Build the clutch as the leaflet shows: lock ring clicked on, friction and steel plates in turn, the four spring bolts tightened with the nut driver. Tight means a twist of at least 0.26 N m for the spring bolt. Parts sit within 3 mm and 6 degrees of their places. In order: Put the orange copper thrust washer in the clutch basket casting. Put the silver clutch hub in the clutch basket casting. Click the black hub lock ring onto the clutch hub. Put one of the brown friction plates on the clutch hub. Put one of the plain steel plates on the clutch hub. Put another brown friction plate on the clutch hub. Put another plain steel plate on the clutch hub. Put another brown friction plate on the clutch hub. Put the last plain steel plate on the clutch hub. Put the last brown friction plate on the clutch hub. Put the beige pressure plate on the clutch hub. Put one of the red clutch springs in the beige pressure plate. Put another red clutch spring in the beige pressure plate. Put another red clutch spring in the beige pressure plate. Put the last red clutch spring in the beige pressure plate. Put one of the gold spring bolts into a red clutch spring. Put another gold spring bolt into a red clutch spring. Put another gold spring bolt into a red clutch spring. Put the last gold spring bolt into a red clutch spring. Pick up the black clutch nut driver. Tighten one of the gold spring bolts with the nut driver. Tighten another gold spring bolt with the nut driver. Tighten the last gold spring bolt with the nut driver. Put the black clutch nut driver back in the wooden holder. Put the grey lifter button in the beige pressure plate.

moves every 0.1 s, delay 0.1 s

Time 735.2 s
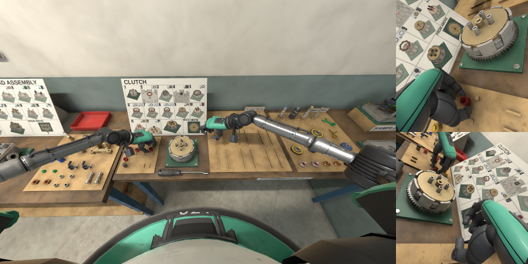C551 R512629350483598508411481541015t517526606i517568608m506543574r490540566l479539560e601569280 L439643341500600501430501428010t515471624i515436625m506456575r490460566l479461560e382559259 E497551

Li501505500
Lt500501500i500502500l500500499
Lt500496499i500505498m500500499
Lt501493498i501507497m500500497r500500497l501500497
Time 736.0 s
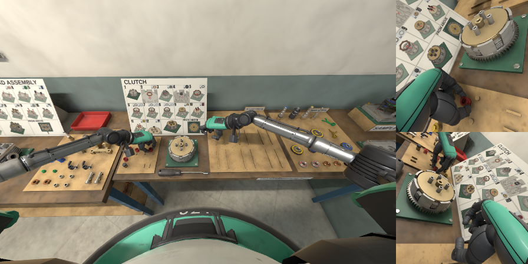C551 R512629350483598508411481541015t517526606i517568608m506543574r490540566l479539560e601569280 L439643341500600501430501428006t515469624i516440625m506456572r490460563l479461557e382559258 E497551

L505472500t501493498m500500497r500500497
L518464499m500500497r500499497l500499498
L533464498
L544468498m500500497l500499498
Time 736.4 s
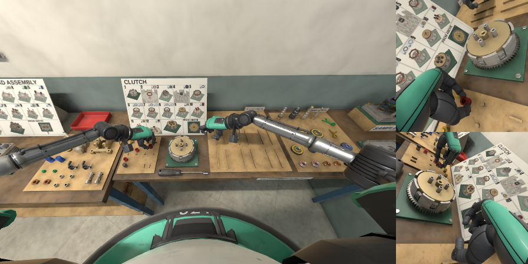C551 R512629350483598508411481541015t517526606i517568608m506543574r490540566l479539560e601569280 L442633341500600501430501428005t515469624i516440625m506456568r490460560l479460554e380556258 E497551

L547473498499499500500e509502518
L543482498499494500500m500500498r499499499l500499499
L537489498499488500500
L532495498500484500500
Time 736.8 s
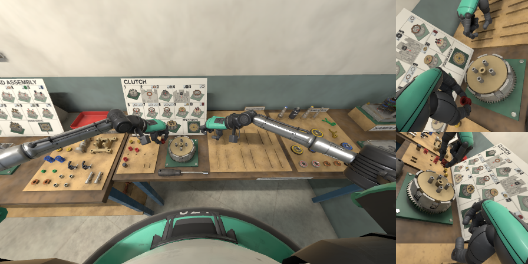C551 R512629350483598508411481542015t517526606i517568608m506543574r490540566l479539560e601569280 L460622340500600500433500426006t515469624i516440625m506456565r490459558l478459553e384557264 E497551

L530497498500481500500
L530499498500480500500
L531500498500481500500
L531500499500481500500
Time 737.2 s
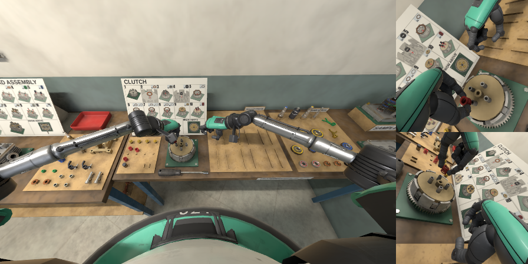C551 R512628350483598508411481541015t517526606i517568608m506543574r490540566l479539560e601569280 L474620339500600500455500411006t515469624i516440625m506456565r490458557l478459552e391564270 E497551

L529500499500482500500
L518500499500488500500
hold
L500500499
